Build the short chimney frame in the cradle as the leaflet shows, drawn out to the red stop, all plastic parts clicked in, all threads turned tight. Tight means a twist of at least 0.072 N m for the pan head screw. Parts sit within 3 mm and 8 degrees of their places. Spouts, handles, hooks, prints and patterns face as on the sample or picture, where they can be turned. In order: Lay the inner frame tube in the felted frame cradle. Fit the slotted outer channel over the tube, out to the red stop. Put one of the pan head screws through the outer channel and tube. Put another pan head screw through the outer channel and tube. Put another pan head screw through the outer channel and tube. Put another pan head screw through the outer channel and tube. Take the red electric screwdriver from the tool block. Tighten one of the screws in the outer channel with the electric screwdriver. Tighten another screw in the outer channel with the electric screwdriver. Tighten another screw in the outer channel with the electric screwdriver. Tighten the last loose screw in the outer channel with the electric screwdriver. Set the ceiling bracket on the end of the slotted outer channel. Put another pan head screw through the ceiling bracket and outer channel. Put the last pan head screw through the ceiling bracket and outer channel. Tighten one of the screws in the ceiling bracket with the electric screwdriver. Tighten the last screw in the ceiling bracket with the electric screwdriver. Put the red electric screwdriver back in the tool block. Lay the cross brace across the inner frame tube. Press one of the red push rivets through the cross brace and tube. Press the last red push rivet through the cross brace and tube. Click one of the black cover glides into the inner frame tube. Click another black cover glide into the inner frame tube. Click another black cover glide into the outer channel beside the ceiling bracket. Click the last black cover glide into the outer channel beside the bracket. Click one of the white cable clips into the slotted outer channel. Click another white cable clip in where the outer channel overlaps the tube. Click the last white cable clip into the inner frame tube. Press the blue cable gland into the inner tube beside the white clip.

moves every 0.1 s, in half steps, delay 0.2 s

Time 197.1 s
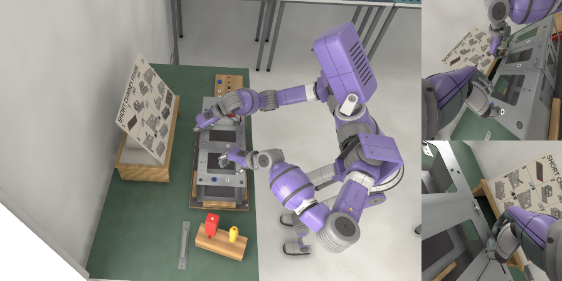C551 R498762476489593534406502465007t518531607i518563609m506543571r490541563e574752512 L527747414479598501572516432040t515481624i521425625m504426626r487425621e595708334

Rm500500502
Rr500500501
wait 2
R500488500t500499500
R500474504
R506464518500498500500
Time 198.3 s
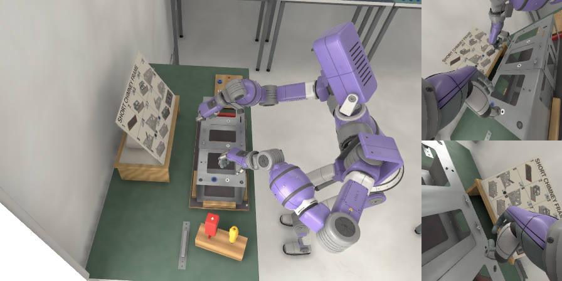C551 R503752489486593533408500460007t518531607i518563608m506543574r490540566e577750523 L527747414479598501572516432040t515481624i521425625m504426626r487425621e595708334

R534488601500488502500
R535492603500486502500
R536498601498486502500
R537506603498486502500
R536516599500486502500
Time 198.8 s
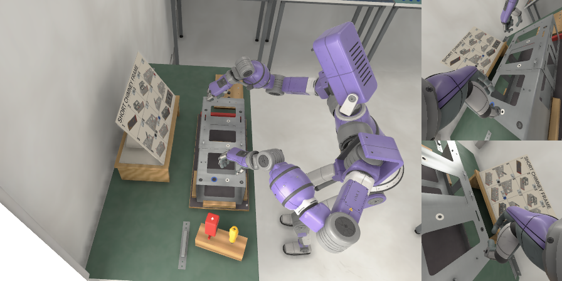C551 R512749517479593530414497449007t518531607i518563608m506543574r490540566e591752544 L527747414479598501572516432040t515481624i521425625m504426626r487425621e595708334

R538526595500484502500
R539540590498484502500
R539552588498484502500
R539560583498486502500
R538562579498488504500
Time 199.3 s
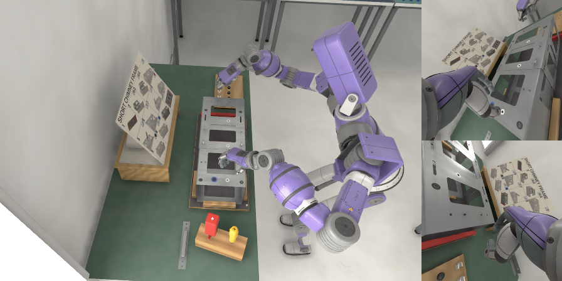C551 R523758543472593526423495436007t518531607i518563608m506543574r490540566e614754558 L527747414479598501572516432040t515481624i521425625m504426626r487425621e595708334

R540562580498492504500
R542560580498496502500
R544560580498498502500
R542558578
R542556578500502502500
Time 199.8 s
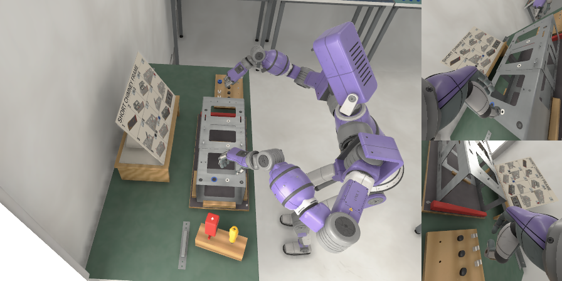C551 R534775565467592521428490431007t518531607i518563608m506543574r490540566e633758561 L527747414479598501572516432040t515481624i521425625m504426626r487425621e595708334

R544560578500504502500
R542564572500504502500
R534564561500504502500
R522554540
R512542521
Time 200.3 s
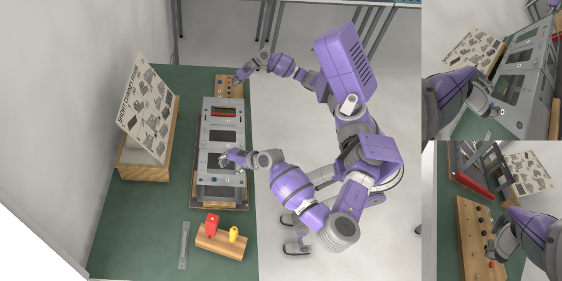C551 R545791585465591521427488433007t518531607i518563608m506543574r490540566e641761559 L527747414479598501572516432040t515481624i521425625m504426626r487425621e595708334

R503520508
R500506500
hold
hold
R500500500
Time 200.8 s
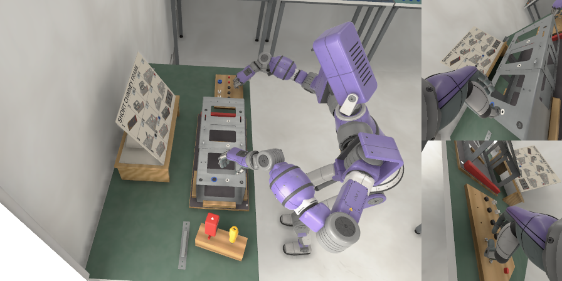C551 R547797588465591522426488433007t518531607i518563608m506543574r490540566e641763558 L527747414479598501572516432040t515481624i521425625m504426626r487425621e595708334

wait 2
R500510500498500500500
R500520500
R500520500
R500516502
R500508502
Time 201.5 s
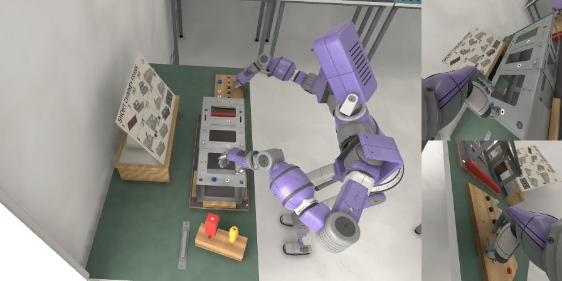C551 R547800588465591521426487433007t518531607i518563608m506543574r490540566e640764557 L527747414479598501572516432040t515481624i521425625m504426626r487425621e595708334

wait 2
Rt500505500i500495500
hold
Ri500495500
Ri501495500
Ri501495500
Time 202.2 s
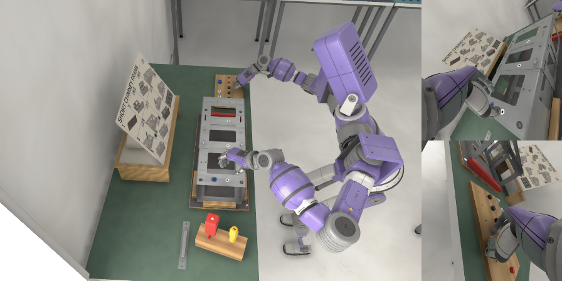C551 R547801588465591521426488433001t517535606i518559608m506543574r490540566e640764557 L527747414479598501572516432040t515481624i521425625m504426626r487425621e595708334

Rt500501500i500495500
Rt501498500i500500499
Rt501501499i501498498m500500499r500500499
R500502500t501502498i501497497m500500497r500500497
hold
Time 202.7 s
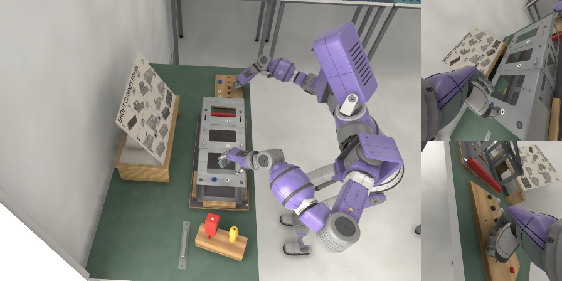C551 R547801588465591521426488433000t517535606i519555607m506543574r490540566e640764557 L527747414479598501572516432040t515481624i521425625m504426626r487425621e595708334

Rt500503499i500496499m500500497r500500497
Rm500500497r500500497
Rm500500497
Rm500500497r500500497
hold
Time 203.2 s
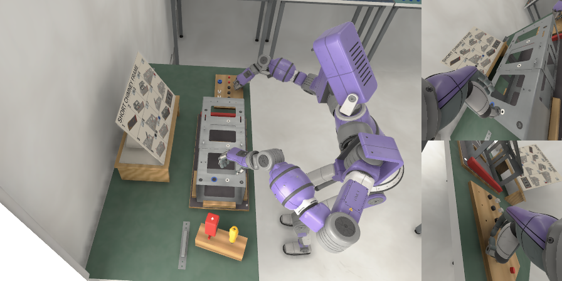C551 R547801588465591521426488433000t517535606i519555608m506543570r490540561e640764557 L527747414479598501572516432040t515481624i521425625m504426626r487425621e595708334

R500498500t501503499m500500497r500501498
R500492500
R500484500
R500478498m500501498r500501499
R497470490e500498500
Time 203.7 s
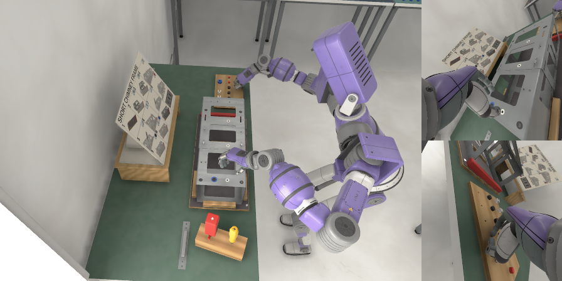C551 R547800588465591521426488433000t518535606i519554608m507543566r490541558e640763557 L527747414479598501572516432040t515481624i521425625m504426626r487425621e595708334

R493456475
R487442455498500500500
R486434439498500498500
R485436429498500498500
R482436423496500498500
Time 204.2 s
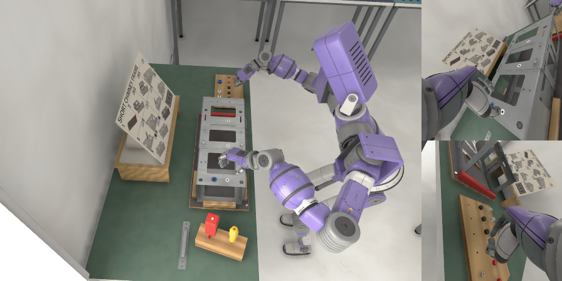C551 R545786578466592521426487434000t518535606i519554608m507544564r490542558e641762558 L527747414479598501572516432040t515481624i521425625m504426626r487425621e595708334

R480438422
R480438420496500498500
R480438420t500504499i501495498
R478438422
R478438422496498498500e455482509
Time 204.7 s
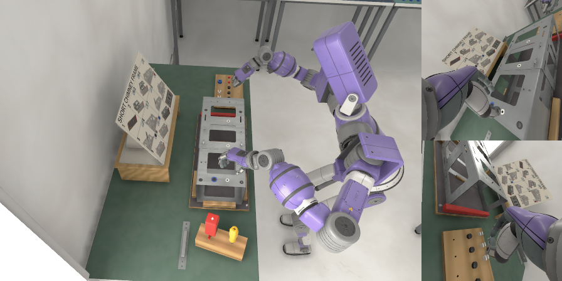C551 R539769557467593519426487434000t518535606i519554608m507544564r490542558e637758561 L527747414479598501572516432040t515481624i521425625m504426626r487425621e595708334

R478438424
R478442420496498498500
R482450417496498498500
R487460411496498498500
R494474404496498500500e446504479
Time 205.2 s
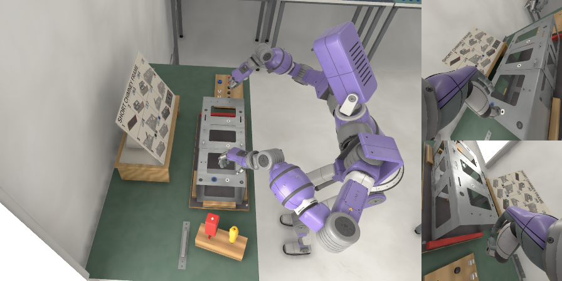C551 R534753534469594516426487434000t517535607i519554608m507544564r490542558e623752563 L527747414479598501572516432040t515481624i521425625m504426626r487425621e595708334

R502486399496498500500e447514471
R506496397496498498500e448516467
R510502400496500498500e452518465
R514508398e454520458
R514512400e455522454
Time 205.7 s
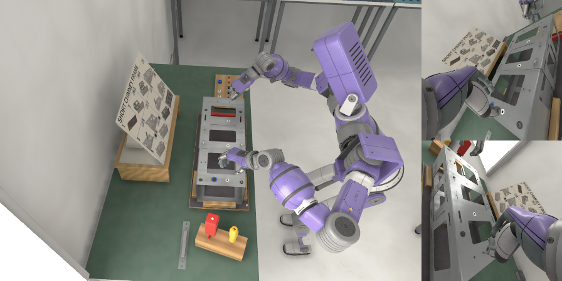C551 R534750507469594513427485434000t517535607i519554608m507544564r490542558e608754555 L527747414479598501572516432040t515481624i521425625m504426626r487425621e595708334

R514516402496498498500e457522448
R515520406
R513524412
R513528426
R509528453
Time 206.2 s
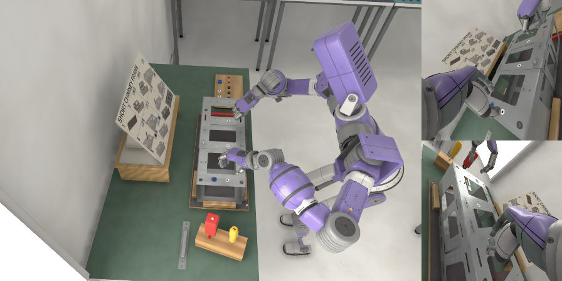C551 R538755480470595511427485434000t517535607i519554608m507544564r490542558e597761541 L527747414479598501572516432040t515481624i521425625m504426626r487425621e595708334

R506522475
R501510492
hold
hold
R500500500
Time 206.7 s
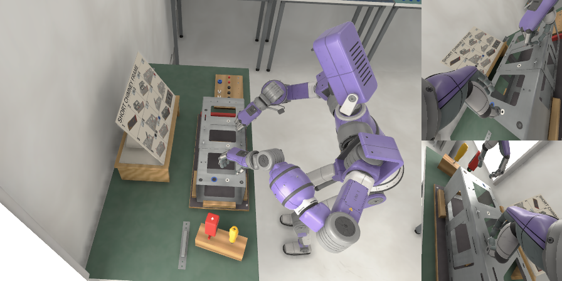C551 R539759474470595510427484433000t517535607i519554608m507544564r490542558e596764537 L527747414479598501572516432040t515481624i521425625m504426626r487425621e595708334

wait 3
R502506500502500498500
R504510498504500498500
R502510500
R500508500
hold
R500502500
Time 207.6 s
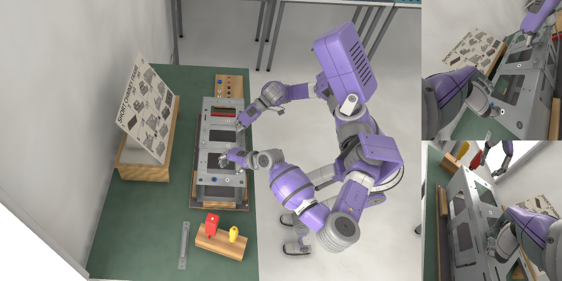C551 R540761473471595512427486433000t517535607i519554608m507544564r490542558e596764537 L527747414479598501572516432040t515481624i521425625m504426626r487425621e595708334

R500502502
R500502502
R500502498
R500502496
R500502498
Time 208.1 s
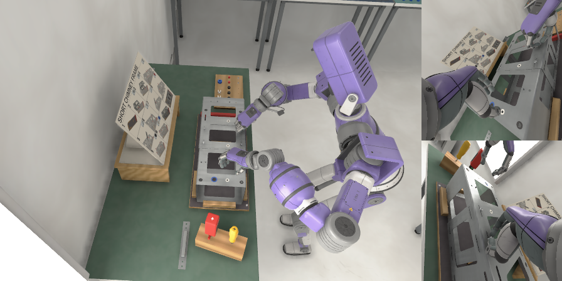C551 R540761474471595512427486433000t517535607i519554608m507544564r490542558e597764537 L527747414479598501572516432040t515481624i521425625m504426626r487425621e595708334

R500500502
R500502502
R500502500504500498500
R500502498513500491500
R498502496523500486500i501495496
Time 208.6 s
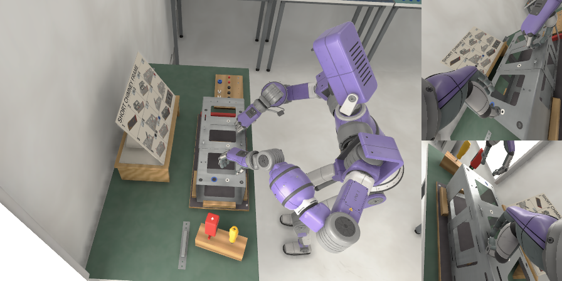C551 R540762473472595513427487433000t517535607i519554609m507544564r490542558e596764537 L527747414479598501572516432040t515481624i521425625m504426626r487425621e595708334

R498502496517500490500
R500500498506500495500i501496497
hold
hold
hold
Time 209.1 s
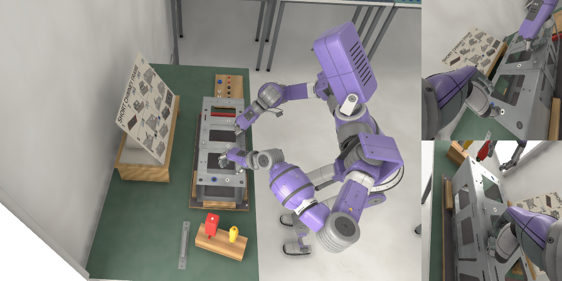C551 R540762473479595524426500433000t517535607i519554608m507544564r490542558e590761533 L527747414479598501572516432040t515481624i521425625m504426626r487425621e595708334

hold
Rt500502499i500498499
Rt500499500i500499500
Ri500501500
Rt500498500i500502500
Rt500497500i500503500
Rt500495500i499508500m500499504r500499504
Rt500498500m500500506r500499505
Rm500500506r500499506
Rm500500506r500499505
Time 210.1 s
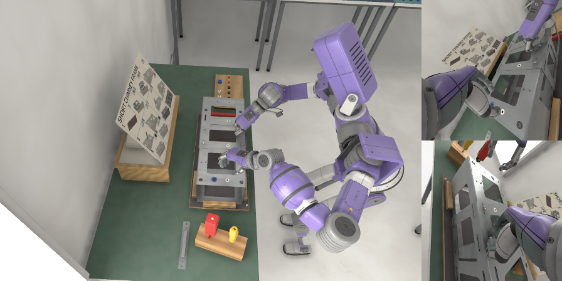C551 R540762473479595523426500432006t517530607i519559608m507544566r490541560e590761533 L527747414479598501572516432040t515481624i521425625m504426626r487425621e595708334

hold
Rm500500503
hold
hold
Lt500501500i500499500
Lt500508501i501491501m501495500r500506498
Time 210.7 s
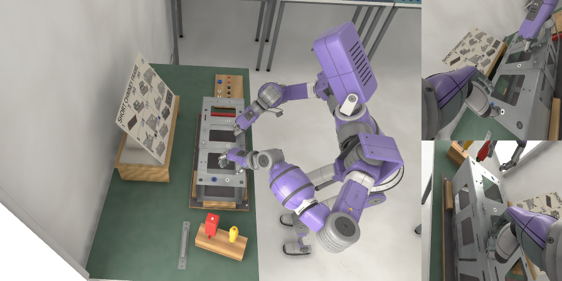C551 R540762473479595523426500432007t517531607i518562608m507544574r490540566e590761533 L527747414479598501572516432040t515481624i521425625m504426626r487425621e595708334

Lt500519501i502480501m501484501r501522487
Lt500526499i502473499m502475500r502533467
Lt500524497i502481498m502474499r503528453
Li501488498r502512461
Lt500507499r501500481
Lr500501494
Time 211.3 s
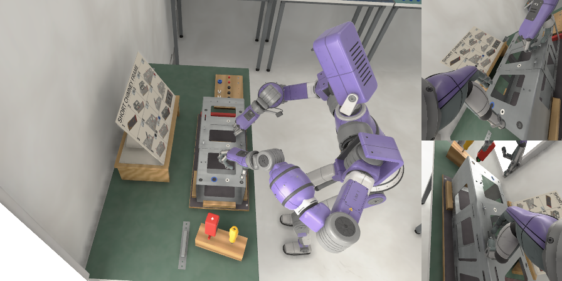C551 R540762473479595523426500432007t517531607i518562608m507544574r490540566e590761533 L527747414479598501572516432096t515510623i523397625m506396626r490461574e595708334

Lr500500496
hold
hold
L498500496500498500500t500497501i500502501m500501500
R500492500 L489494475500492498500t500489501i500510501m500506500
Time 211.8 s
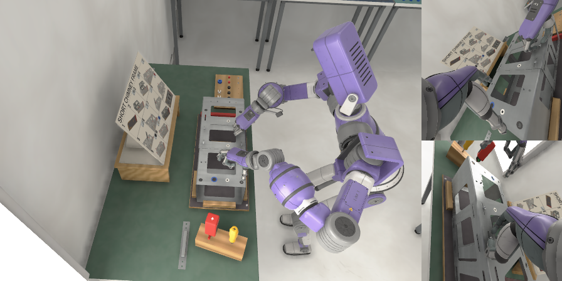C551 R540762473479595523426500432007t517531607i518562608m507544574r490540566e590761533 L527747414479598501572516432096t515512623i524394624m506394625r490460566e595708334

R500486500 L477488448499486494500t500484501i500515501m500512500
R500484498 L466484423501482490500t500487500i500513500m500512500
R500486500e490484505 L459484410501478486500t500489500i500510500m500512500
Re493486509 L458484402502476484500i500505500m500512500
R500498500 L460482402502478484500t500494500i500505500m500505500
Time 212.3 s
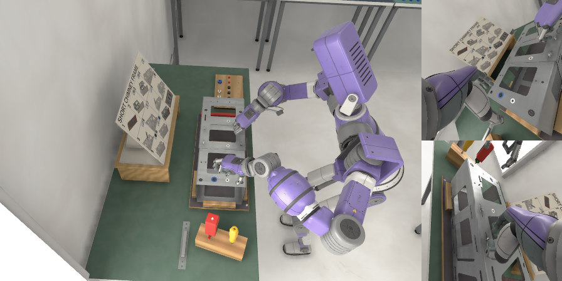C551 R540759473479595523426500432007t517531607i518562608m507544574r490540566e588759533 L520744399486599499581511443071t515495624i524411625m506408625r490460566e598707332

R500500500 L464476403501480488500t500497500i500504500m500505500
L466472403501480492500t501491500i500504500m500503500
L468478405501478494500t500499500i500501500m500502500e502490502
R500500500 L471488410501478494500t500501500m500501500e498490502
L479506436500486496500e498500500
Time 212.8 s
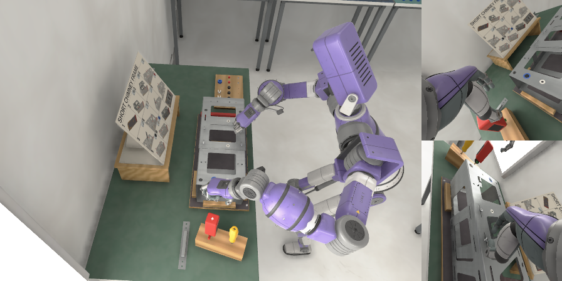C551 R540759473479595523426500432007t517531607i518562608m507544574r490540566e588758533 L510738372497600500592502461054t515486624i523417625m506417625r490460566e599706332

L488520463500492498500e500504500
L495516486
hold
hold
hold
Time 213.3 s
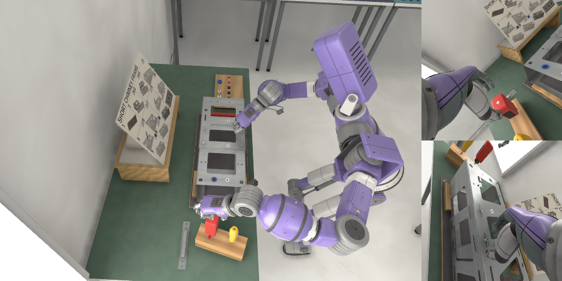C551 R540759473479595523426500432007t517531607i518562608m507544574r490540566e588758533 L507740362500600500595500468058t515489624i524416625m506417625r490460566e599706332

hold
L500520498
L500540496500498502500
L500548496
L500548498
L500544500
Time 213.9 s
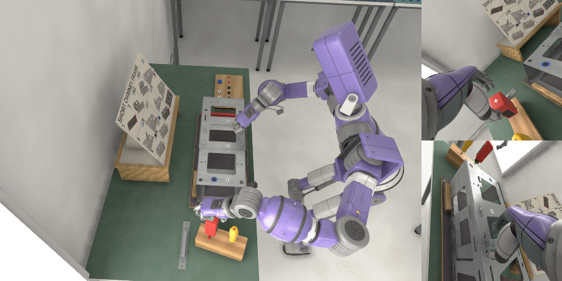C551 R540759473479595523426500432007t517531607i518562608m507544574r490540566e588758533 L507746362499600500595501468058t515489624i524416625m506417625r490460566e600709331

L500536500
L500528500
L500520500
L500510500
hold
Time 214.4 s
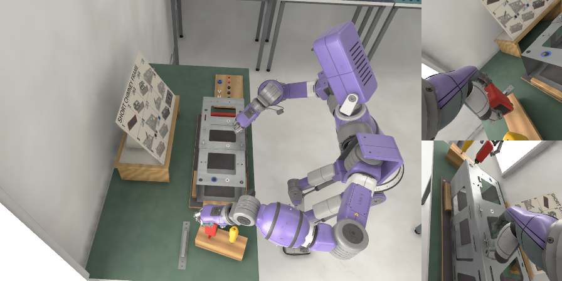C551 R540759473479595523426500432007t517531607i518562608m507544574r490540566e588758533 L507756362499600500595501468058t515489624i524416625m506417625r490460566e601711330

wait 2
Lt500495500i500505500m500505500
hold
Lt500495500i500505500m500505500
Lt500496500i500505500m500505500
Lt500496500i500505500m500505500
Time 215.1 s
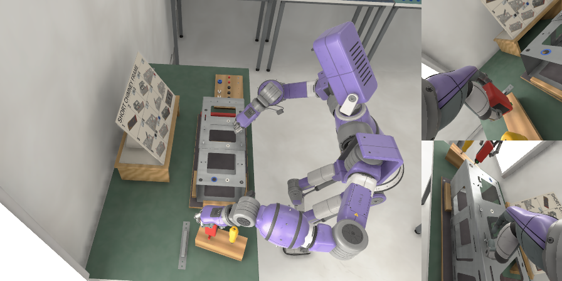C551 R540759473479595523426500432007t517531607i518562608m507544574r490540566e588758533 L507757362499600500595501468050t515485624i524421625m506421625r490460566e601711330

Lt500496500i500505500m500505500
Lt500496500i500505500m500505500
Lt500496500i500505500m500501500
Lt500493499i500503499m500503499
Lt502476494i499510497m500510496r500500498
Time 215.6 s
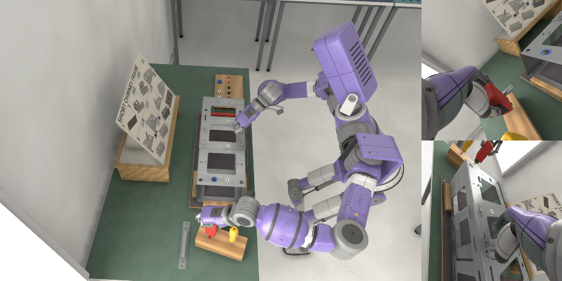C551 R540759473479595523426500432007t517531607i518562608m507544574r490540566e588758533 L507756362499600500595501468039t515481624i524427625m506427625r490460566e601711330

Lt504462487i498518495m499518493r500500497
Lt504460484i498520494m499520492r500500497
Lt504460484i498522494m499521492r500500497
Lt504460484r500500497
hold
Lr500500497
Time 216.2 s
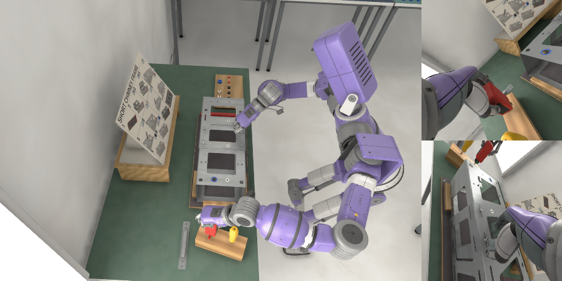C551 R540759473479595523426500432007t517531607i518562608m507544574r490540566e588758533 L507757362499600500595501468036t515478624i524428625m506428625r490460561e601711330

hold
R494490505498498500500 L500488500
R485472512494496501500 L500466500r500499498
R466466526488492499500 L500446500
R446476540480486498500 L500438500
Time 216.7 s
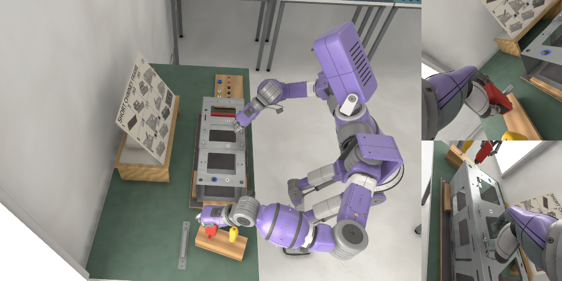C551 R538756474478595521427499431007t517531607i518562608m507544574r490540566e587757534 L507754362499600500595501468036t515478624i524428625m506428625r490459558e601711331

R430480545474482499500 L500436504r500499499
R424476544472482499500e507498513 L499438508e493476507
R424472540472482499500e490486501 L498440522500502500500
R425474536474482499500 L495440547
R441480530480486498500 L491442569500502498500
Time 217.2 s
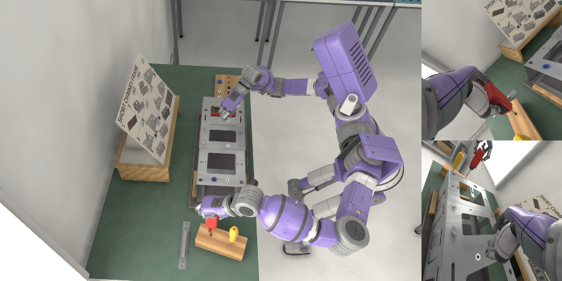C551 R520749484479598495439483423007t517531607i518562608m507544574r490540566e588754539 L507737364499600500595501468036t515478624i524428625m506428625r490458556e599705332

R456488523486490497500 L490440579500504498500
R475494513492494499500 L490442581
R490498505 L490440583500502502500e460462538
L490444583e464462540
L491446585500502500500e460466546
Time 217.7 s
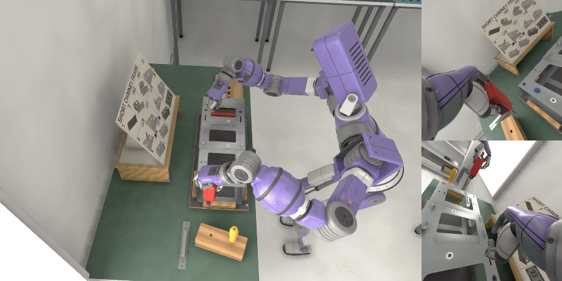C551 R509746489482597482446475420007t517531607i518562608m507544574r490540566e584750537 L504721385499600500594501466036t515478624i524428625m506428625r490458556e588698341

L489450590e461462552
R500500500 L489460590500498500500
L491468593
L492480599
L492490599
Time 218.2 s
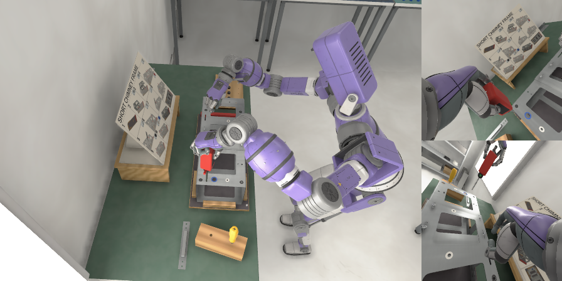C551 R509746489482597482445475420007t517531607i518562608m507544574r490540566e584750537 L502710410499600500594500466036t515478624i524428625m506428625r490458556e577688355

L494496599500498500500e468480566
L496498601e473478569
L496500603e473484573
L496504599e475490575
L493506593e479492574
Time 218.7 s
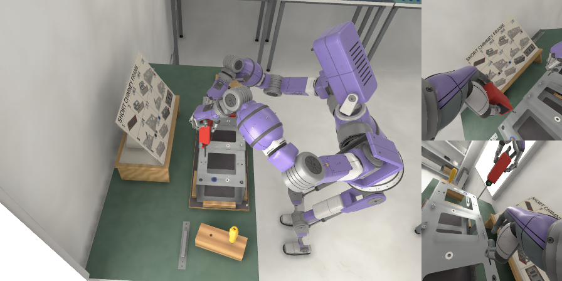C551 R509746489482597482445475420007t517531607i518562608m507544574r490540566e584750537 L500709437500600500594500467036t515478624i524428625m506428625r490458556e569684374

L496510577500498500500
L497510555
L499508530
L499502510500500502500
hold
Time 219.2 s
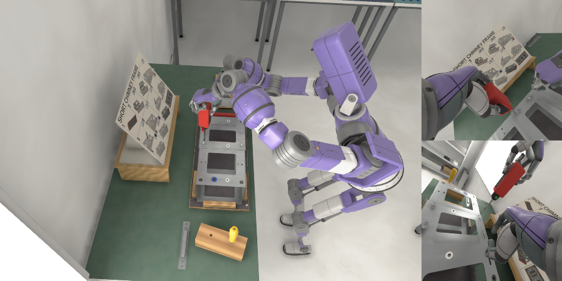C551 R509746489482597482445475420007t517531607i518562608m507544574r490540566e584750537 L499712455500600499595500468036t515478624i524428625m506428625r490458556e565683389

hold
hold
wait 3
L500506500
L498512500
L498514500502500500500
